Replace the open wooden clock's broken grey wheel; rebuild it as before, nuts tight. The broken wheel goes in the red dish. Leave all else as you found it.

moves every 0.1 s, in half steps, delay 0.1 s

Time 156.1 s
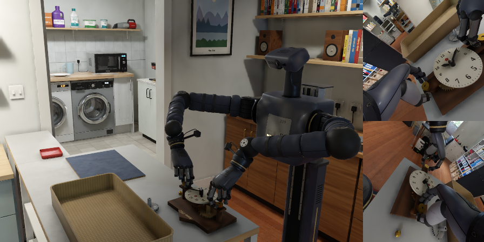C515 R506644560499600501551501414031t515524625i524569626m507570626r490540565l479539560e500587655 L536644518500600500579500561031t514476624i524430625m507430625r490460566l478460559e610575479

R500502498500394500500 L500504500500396500500
R500502498500394500500 L500504500502394498500e420508553
R502500500500394502500e508494398 L500504502502396498500e427474559
R502500500502412502500 L500502502500412498500e441454558
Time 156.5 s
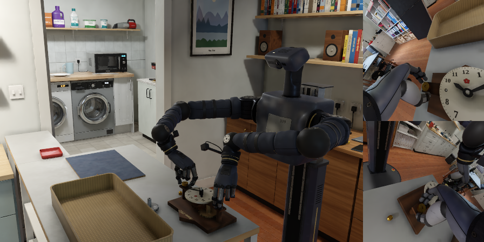C515 R506644560500600499597500477031t515524625i524569626m507570626r490540566l479539560e501591635 L536644518500600501513499599031t514476624i524430625m507430625r490460566l478460559e593576490

R500500500502452502500 L500500500500452498500
L500500500500486500500
hold
hold
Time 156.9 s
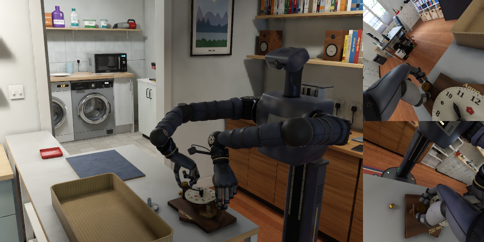C515 R506644560500600500600500508031t515524625i524569626m507570626r490540566l479539560e502590628 L536644518500600500482500598031t514476624i524430625m507430625r490460566l478460559e589572494

hold
hold
R500504500 L500504500
R500504498
hold
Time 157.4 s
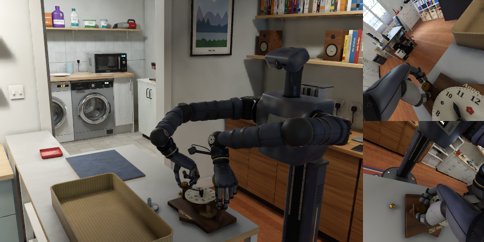C515 R506644560500600500600500508031t515524625i524569626m507570626r490540566l479539560e502590628 L536644518500600500482500598031t514476624i524430625m507430625r490460566l478460559e589572494

hold
R500502502t500504500i500497500m500496500 L502502500t501498500i499502500m500502500
Rt500507500i500494500m500493500 L502502498t501495500i499505500m500505500
Li500505500
Rt500501499i500494499m500493499 Lt500499500i500505500m500505500
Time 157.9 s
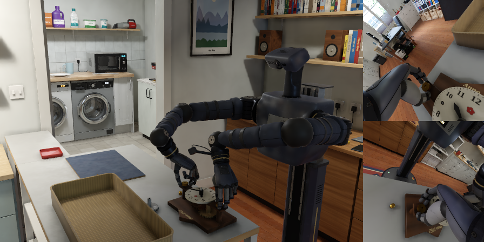C515 R506644560500600500600500508023t515527625i524565626m507565626r490540566l479539560e502590628 L536644518500600500482500598026t515474624i523434625m507433625r490460566l478460559e589573494

Ri500494500m500493499 Lt500501500i500505500m500505500
Rm500499499 Li500505500m500505500
Rt500503500i499500500m500498499 Li500505500m500505500
R498502500500508500500t500508499i499500499m499496498l500500499 L500504500500508500500i500500499m500505500
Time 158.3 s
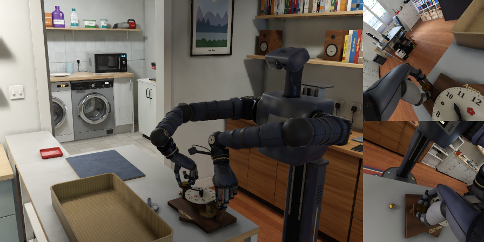C515 R506644560500600500600500508020t515526624i524560626m507562626r490540566l479539560e502590628 L536644518500600500482500598022t515475624i524439626m507439625r490460566l478460559e589572494

R498502500498544500500t501511498i499498499m499494498r500500497l501500497e491492543 L500504502500544500500t500496499i500502499m500501499e520480487
R500502500498584500500t501509498i499496499 L498502502500584500500t501491498i499504499m500501499r500500498l501500499
R500502502500602500500i499495499m500494498r500500497l501501497e489488597 L500500502500600500500t501488497i499506498m500503498r500500497l501500497
R500502500500604500500t501509498i499494498m500493498r500500497l501500497 L500500502500604500500t500491498i499506498r500500497e572480455
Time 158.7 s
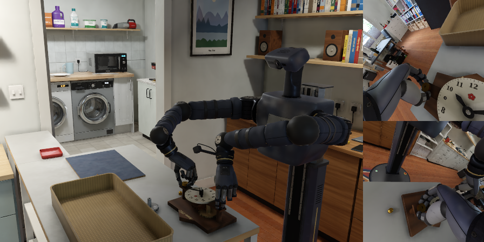C515 R506645560499600500594501465018t515529624i524561626m506562626r490540563l479539557e500589642 L536645518500600500525500597019t515473624i524439626m507440625r490460565l479460559e598569488

R500502500498602500500t502511497l500500498 L500502502500602500500t500494499r500500497l501500498
R500502502498600500500t502512497i499494498m500492497r500501497l500500498 L500502502500598500500t500492498i499507498r500500497l501500498e582492455
R500500502498586498500m500493497r500501497l500500498 L502500500500586500500t500490498i499507498r500500497l500500498
R500502502498572498500l500501498e508456535 L502500500500574502500m499504498r500500497l500500498
